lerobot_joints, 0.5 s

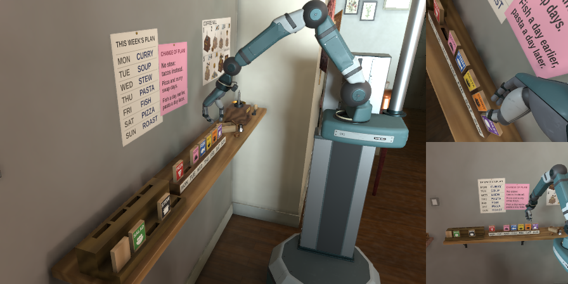R joints 80 28 102 26 -11, 166 -541 149, -15 18 -97, 33 -92 -22, 21, tips 15 28 125, 21 64 126, 5 65 125. Torso joints 669. Base. Camera 1425 -105 607, -87 -31 -39, -34 94 0
{"j1.pos": 79.8, "j2.pos": 27.7, "j3.pos": 102.1, "j4.pos": 25.6, "j5.pos": -11.4, "grip.pos": 22, "thumb_x.pos": 15.4, "thumb_y.pos": 28.3, "thumb_z.pos": 124.7, "index_x.pos": 21.2, "index_y.pos": 64.4, "index_z.pos": 125.6, "middle_x.pos": 4.6, "middle_y.pos": 64.5, "middle_z.pos": 125.1, "t1.pos": 669.1, "forward.pos": 0.0, "left.pos": 0.0, "turn_left.pos": 0.0}

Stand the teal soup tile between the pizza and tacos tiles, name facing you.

{"j1.pos": 78.5, "j2.pos": 32.1, "j3.pos": 93.5, "j4.pos": 38.3, "j5.pos": -30.8, "grip.pos": 22, "thumb_x.pos": 15.5, "thumb_y.pos": 27.9, "thumb_z.pos": 125.1, "index_x.pos": 21.2, "index_y.pos": 64.9, "index_z.pos": 125.6, "middle_x.pos": 4.4, "middle_y.pos": 65.4, "middle_z.pos": 125.6, "t1.pos": 669.1, "forward.pos": -0.1, "left.pos": 0.0, "turn_left.pos": 0.0}
